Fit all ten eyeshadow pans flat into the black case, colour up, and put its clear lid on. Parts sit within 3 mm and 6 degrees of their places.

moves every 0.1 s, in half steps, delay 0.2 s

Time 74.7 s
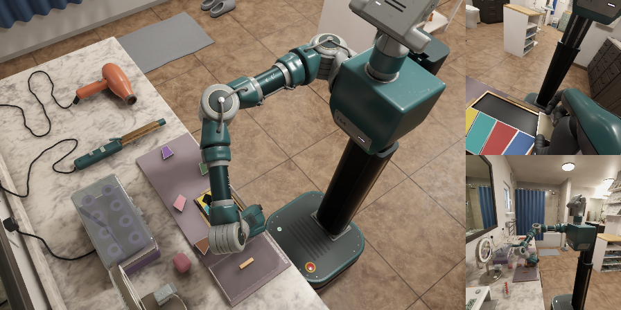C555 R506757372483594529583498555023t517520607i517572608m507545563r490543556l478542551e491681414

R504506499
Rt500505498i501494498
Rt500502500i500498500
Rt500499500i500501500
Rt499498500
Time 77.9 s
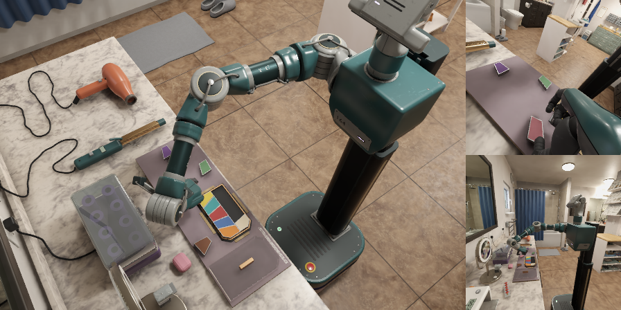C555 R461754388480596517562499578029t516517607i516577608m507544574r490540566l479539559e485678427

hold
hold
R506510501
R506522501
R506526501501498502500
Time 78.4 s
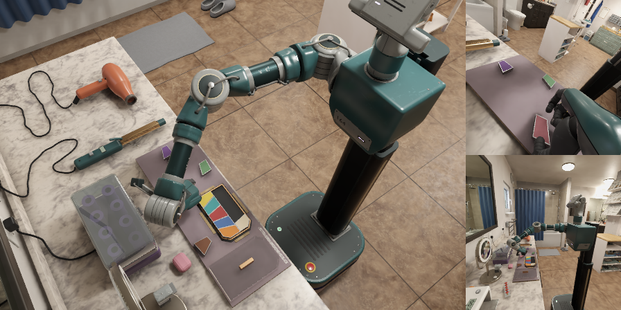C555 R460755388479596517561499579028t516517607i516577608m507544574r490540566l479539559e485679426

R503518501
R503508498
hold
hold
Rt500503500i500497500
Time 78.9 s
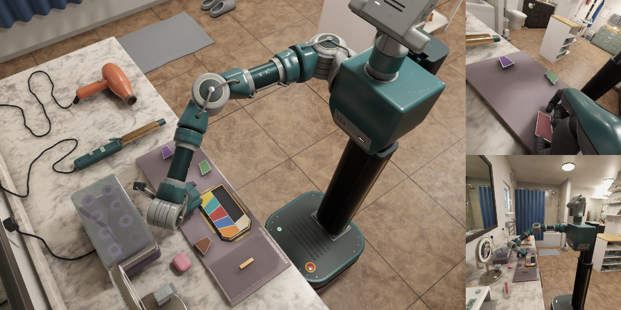C555 R460760388478596518561499579028t516517607i516577608m507544574r490540566l479539559e486681425

Rt501505500i501495500
hold
Rt501503500i501495500
Rt500498500i500499500
R503500501t500502499i500496499m500500499r500500499
Rm500500498r500500498l500500498
R503500501t500504499i500496499m500500497r500500497
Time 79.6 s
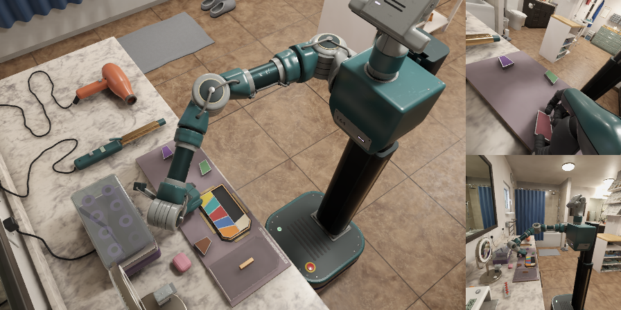C555 R460760388478596517561499579023t516520606i517572608m507544573r490540565l479539559e486681425

Rt500504499i501495499
Rt500505499m500500498r500501498l501500498
Ri501494498m500500498r500501498l501501498
R503498501t500506499i501493498m500500498
R503490501
R503478501t500508498i501491498m500500498r499500498l500500499
R504462499498498501500t500509497i501491497m500500498
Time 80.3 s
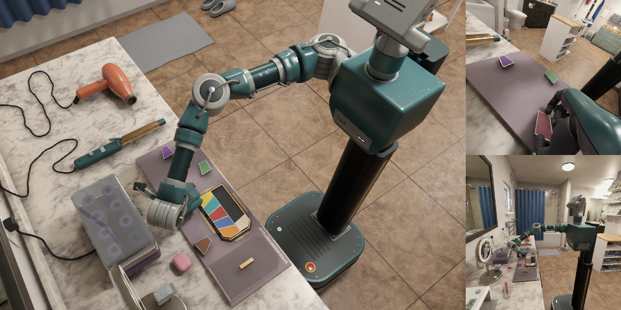C555 R460760388478596517561499579023t516520607i517572608m507544569r490541561l479540555e486681425

R509452499498492501500t501509497m500500497r500500497l500500498
R519458497500474500500t500507498i501493497m500500497l500501498
R530470495503454501500m500500497r500501497l500501498e501458504
R534484494503444501500t500507498l500501498
R534492494500442500500t500509497i501491497m500501498
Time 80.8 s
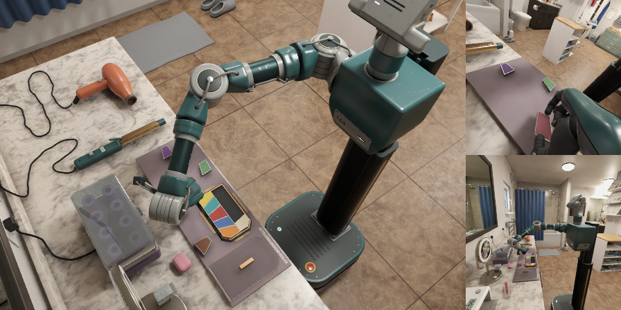C555 R461751388477596515554500584023t517520607i517572608m507544566r490541559l478541553e485675428

R534498494500442500500t501510497i502490496r500501499
R534498494500442500500t501511496i502489495
R536500493501442502500t501513496i502487495r500501499
R534498494501442502500t500514495i502486494
R533498493500442500500t500515495
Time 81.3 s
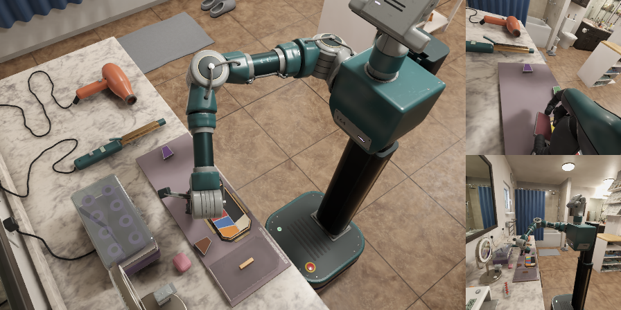C555 R470749386472596500500500600023t517520607i517572608m507545563r490542556l478542551e484666431

R532498494500442500500
R533500495500442500500
R533498493500442500500
R533498493498442501500
R533498493498442501500
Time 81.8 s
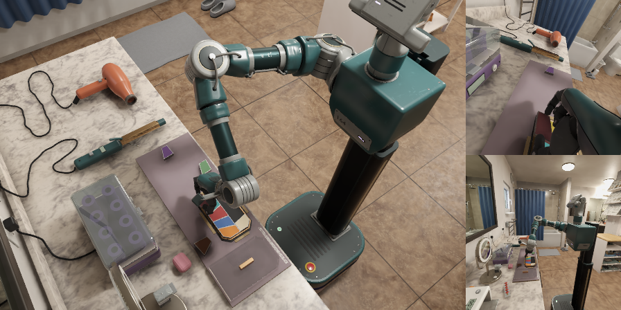C555 R478749384475596487454500589023t517520607i517572608m507545563r490543556l478542551e484661433

R532500494500442500500
R532500494500440500500
R531498492498440501500t500511497i502489496l500500499e492500539
R532498494498442501500t500509497i501490497e491506542
R531500492500442500500t500507498i501493498m500500499e493504540
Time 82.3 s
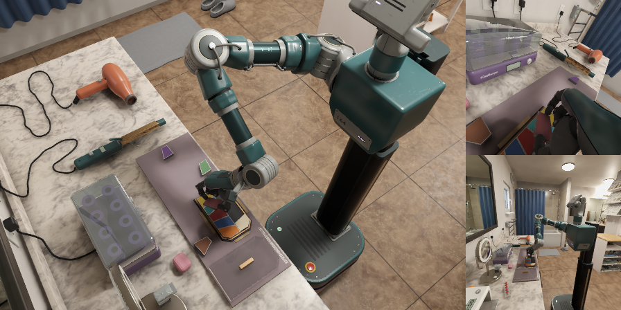C555 R487749381486596475413500549023t517520607i517572608m507545563r490543556l478542551e483657441

R532500491500442500500i501493497e489514553
R531498492500442500500e488520563
R531498492498442501500t500509497i501491496e489526567
R531500492498442501500t501510497i502490496m500500501e491532570
R532502491499442498500t501511496i502489495e494546578
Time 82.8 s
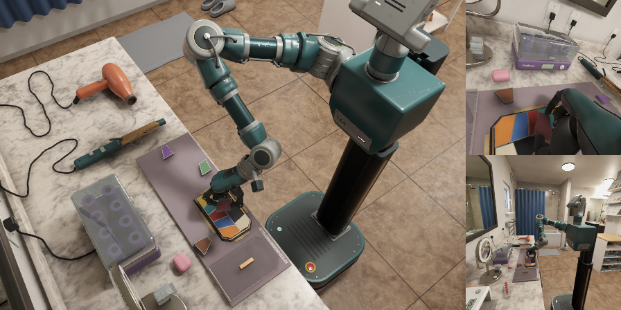C555 R495749379501596471400500498023t516520607i517572608m507545562r490543556l478541550e481661454

R532508491499442498500t500513496i502487495e498546573
R529512490497444499500t500514495i502486494e503548563
R522518493498460501500t500515495e502544544
R511520495500478500500t501515495e500532529
R505514497t500513496i502487495e500520512
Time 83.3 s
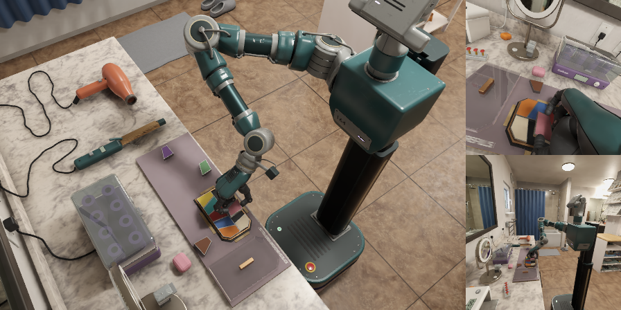C555 R502751377514595473411500454023t516520607i517572608m507545563r490543556l478541550e480670467

Rt500509497i501491497m500500499e500506507
Rt500507498i501493498
hold
R503500501
R503504501497498499500
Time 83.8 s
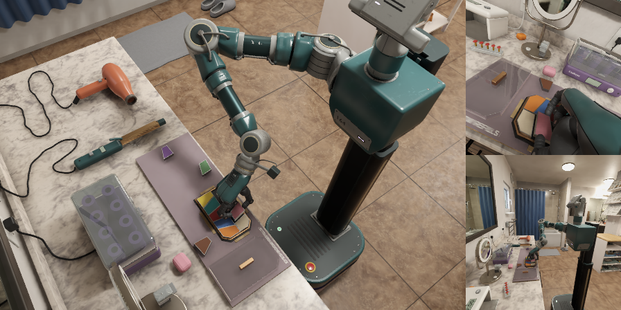C555 R504753377517595475416500445023t516520607i517572608m507545562r490543556l478541550e481674470

R501508502496498501500
R501512502496498501500
R502510499e500520512
R502508496e503524508
R503506493
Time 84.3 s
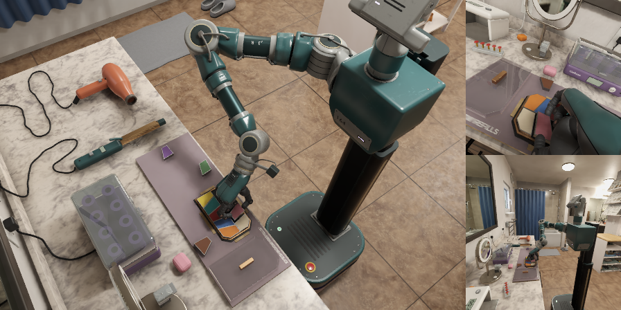C555 R503755377517595472417499444023t516520607i517572608m507545562r490543556l478541550e481676471

R502508496
R502510496
hold
R504502499t500505498i501494498
Rt500502499i500498499
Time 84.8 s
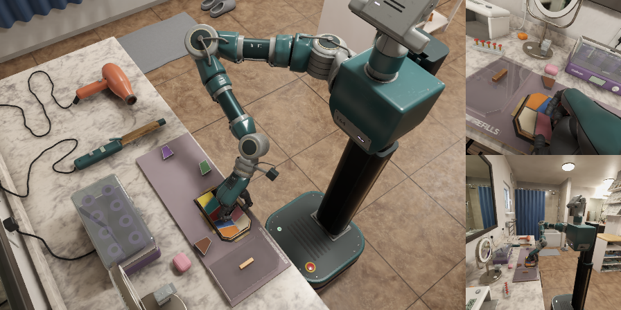C555 R503758376518594472417499444023t516520607i517572608m507545562r490543556l478541550e481680471

Rt500499500i500501500
Rt500498500
Rt500497500i500502500
Rt499496500i499504500m500500501
Ri499506500
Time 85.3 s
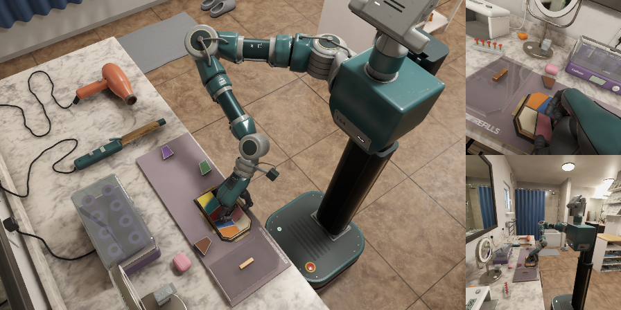C555 R504758376518594472417499444025t516519607i517573608m507545562r490543556l478541550e481680471

Ri499505500
Rt500499500i499504500
hold
Ri500502500
Ri500501500
hold
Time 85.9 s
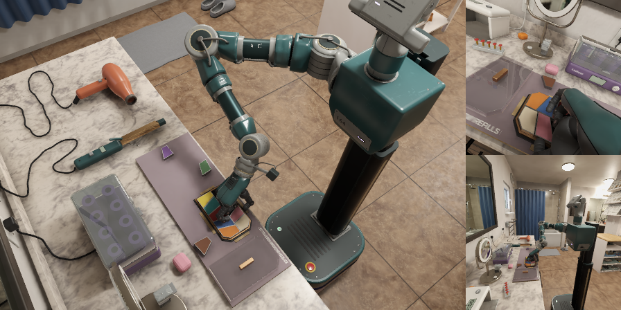C555 R504758376517594472417499444032t515515607i516580608m507545563r490543556l478541550e481680471

hold
R503490501i500499500
R502480499
R495470492m500499503r500498502l500500502
R482466480503496501500t500501500i500499500m500499506r500498506l500499503
R461476459503492501500r500500505l501498506
R442488440503490501500t501500500m500499508r500499508l501498508
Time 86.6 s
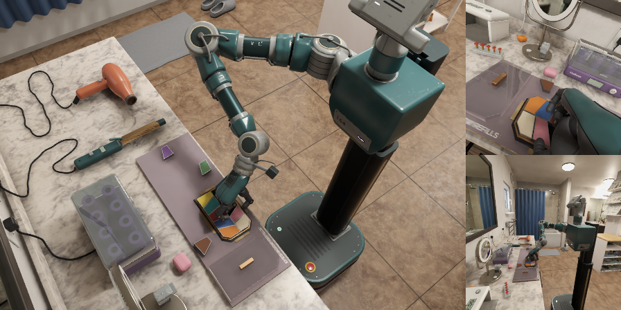C555 R503753375518595472417499444031t515515607i516579608m507544565r490542557l478541551e481678472

R431496431504488502500t501503500i501497499r500499505l501499505
R431498431504488502500t500501500i500499500r500499504l501500503
R438504438504488502500t500503499i500498499r500500501
R450510449502490503500t500499500i500501500
R469514468
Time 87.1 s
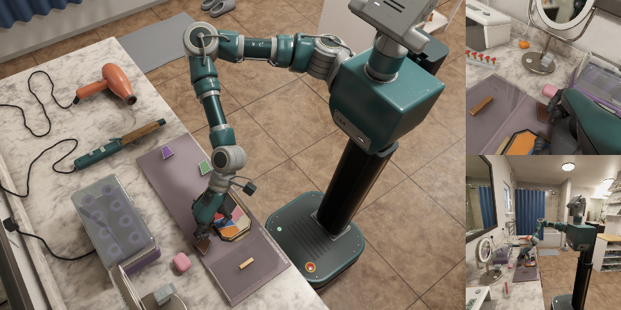C555 R486752360519596478423500436027t516518607i516577608m507543574r490540566l479539559e480671462

R487516484e500504481
R498510497500500500500e500500493
hold
R503500501
hold
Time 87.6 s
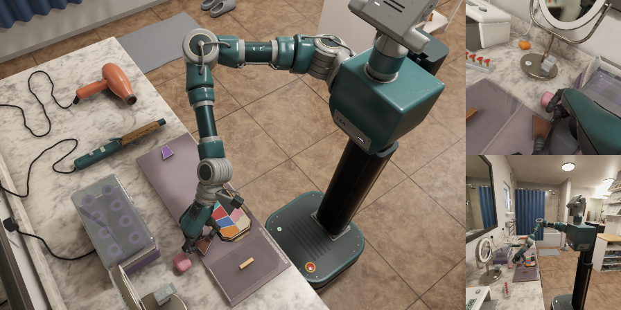C555 R480755354519596479426500433028t516517607i516577607m507543574r490540566l479539559e480671455

R503502498
R503512498
R504522499
R503524501
R503518501
R503510501
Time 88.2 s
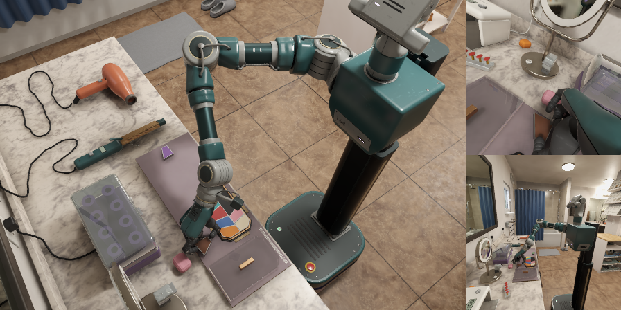C555 R480758354519596479426500433028t516517607i516577607m507543574r490540566l479539559e480674454

hold
R503500498499500503500
Rt501504499i500497500
Rt501506499i500495500
hold
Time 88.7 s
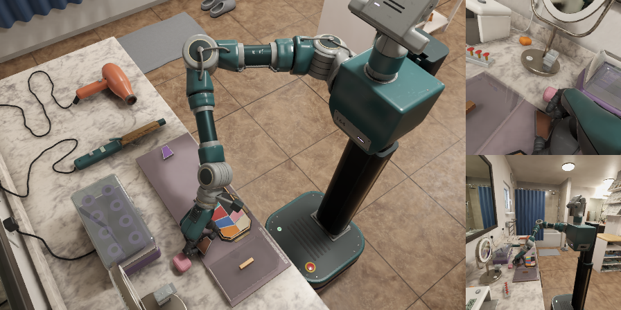C555 R480760354519596479426500433028t516517607i516577607m507543574r490540566l479539559e480675454

Ri500495500
Rt499499500i500498500
Rt500501500i501496499m500500499r500500499l500500499
R503500501t500502499m500500498r500500498l500500498
Rt500504499i500496499m500500497r500500497
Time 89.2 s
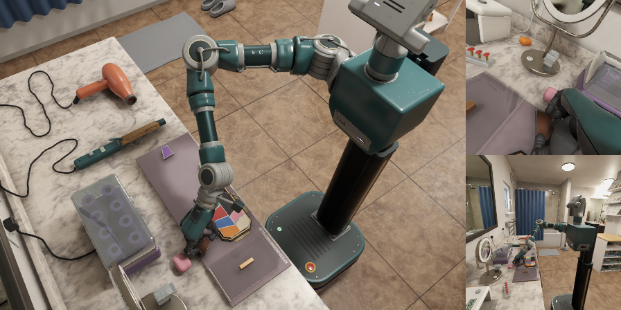C555 R480760354518596479426499433022t516520606i517573608m507543574r490540566l479539559e480675454

Rt500505499i500495499l500500498
Rt500506499m500500498r500501498
Ri501494498m500501498r500501498l500501498
R503498501t500507498i501493498m500501498
R503492501
R503482501t501509498i502492498m500500498r500500498l500500499
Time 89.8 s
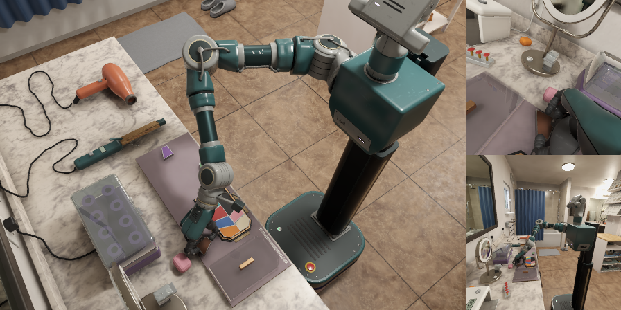C555 R480760354518596479426499433022t517521607i517572608m507544570r490541562l479540556e480675454

R503468501t501509497i502491497l500500498
R505460504500502500500
R517458522499504498500t501511497i501489496m500500498r499501498
R533462543499506498500
R545476566499508498500e503492560
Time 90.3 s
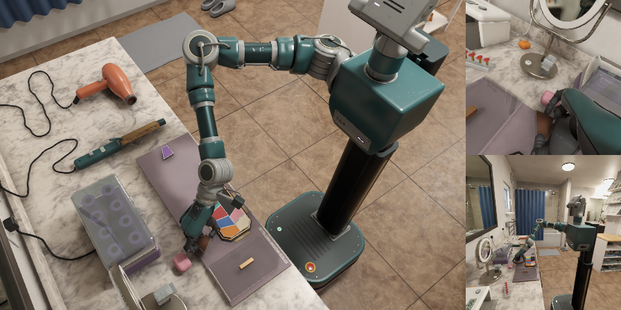C555 R481753355518596479425499434022t517521607i517572608m507544567r490541560l478540554e480670457

R553490580499510498500t501513496i502488495m500500499r500501499l500501499e506502570
R556502585499512498500
R556506583499512498500t501514496i502486495m500501498r500501498l500501498
R549510571499510498500
R539518556499506498500
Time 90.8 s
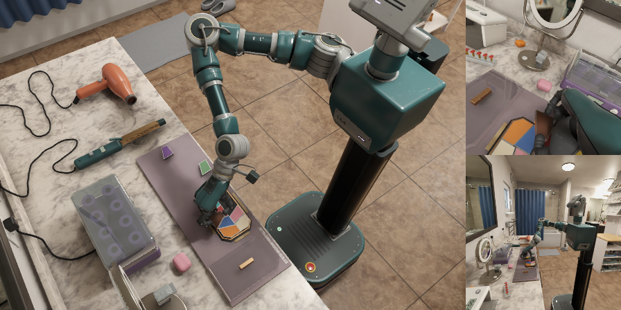C555 R492749374517595476419499441022t517521607i517572608m507544565r490543558l478541553e482672475

R524520532499504498500t501515495i502486494m500500499
R513518513
R507512503
hold
hold
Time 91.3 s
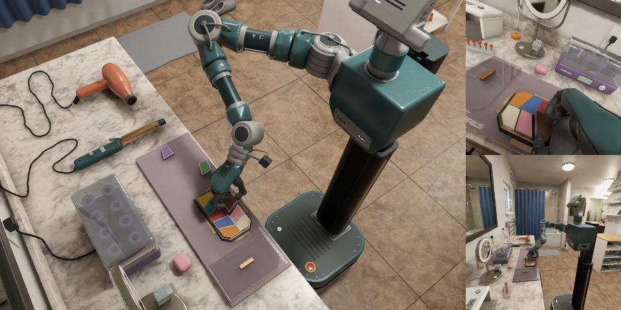C555 R499753384517595474417500445023t517521607i517572608m507545563r490543556l478542551e483677482

hold
R502502499500496500500
R502506499
R502510499501496502500e502516511
R502512499e503522505
R502508496
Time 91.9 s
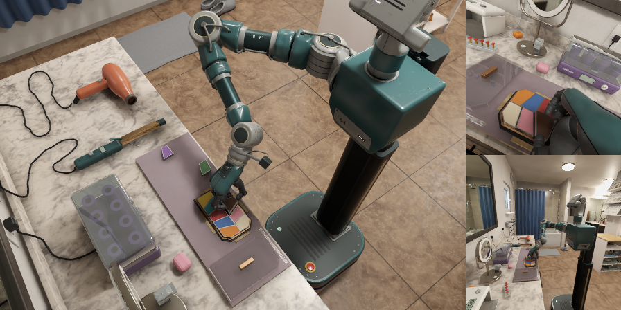C555 R499754384518595474418500443023t517521607i517572608m507545563r490543556l478542551e483677482

R503506493
R504508495
R503508498
R503506501
Rt501511496i502489496
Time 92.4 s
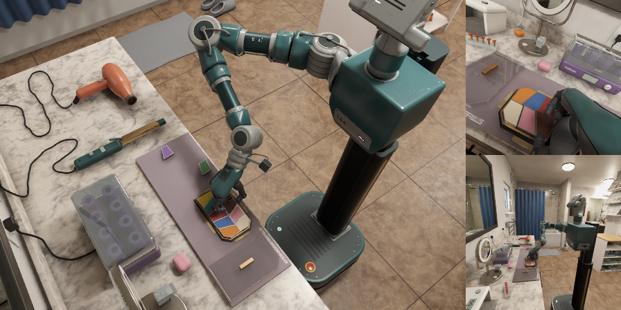C555 R499757383518595475418500442023t517521607i517572608m507545563r490543556l478542551e483681482

Rt500504499i501496499
Rt500499500i500501500
Rt500498500
Rt499497500i499503500
Rt499497500i499504500
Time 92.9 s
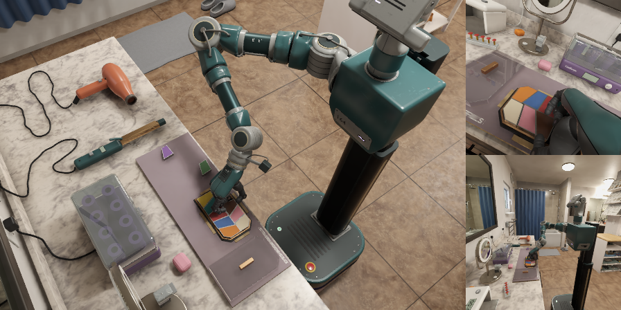C555 R499758383518595475418500442023t517520607i517572608m507545563r490543556l478542551e483681482

Rt499496500i499505500
R503500498i499505500
hold
Ri499503500
Ri500502500
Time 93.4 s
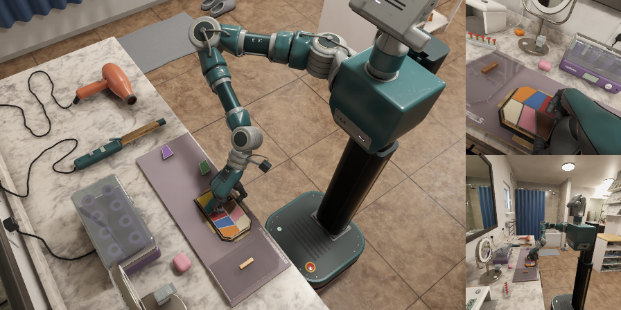C555 R499758383518595475418500442030t516516607i516577608m507545563r490543556l478542551e483681482

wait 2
R503490501i500500501
R501480502500502500500
R497470509500512500500t500501500i500499500m500499503r500499502l500500501
R494466520500524500500i500498500m500499506r500498504l500500503
R488474532500538500500r500499503l500499504
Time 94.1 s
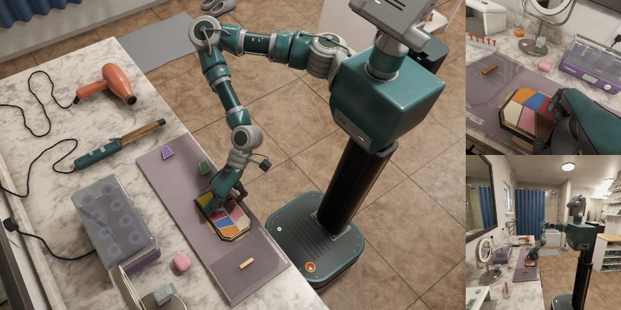C555 R499755383517595474418500443032t516515607i516579608m507545563r490543556l478542551e484680483

R481488541500550500500i500499500m500500506r500497504l501497504
R477498546501554502500m500500505r500499505l501498504
R477500546501554502500i500500499m499500504e501510502
R478500543503554501500m499500503r500501503e497504492
R478500543503554501500r500500502l501500502
